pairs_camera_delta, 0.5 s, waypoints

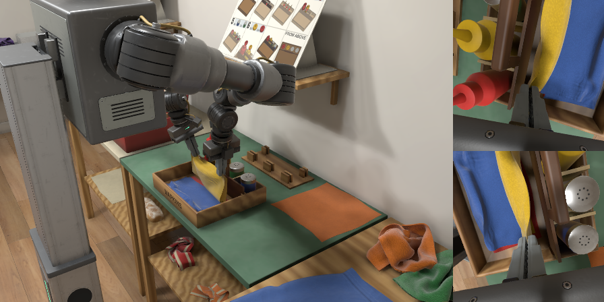R -18 65 1491, -3 81 59, 84 -29 45, 2. L -111 5 1637, 32 84 45, -80 49 -34, 3. Base. Camera 842, -3 -90 -44

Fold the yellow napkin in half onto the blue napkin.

R: position x=+3 y=-2 z=+2 rotation rx=-0.3 ry=-0.1 rz=+0.2 | L: position x=+2 y=-2 z=+1 grip=+1 | base forward=+0 left=+0 turn_left=+0.0
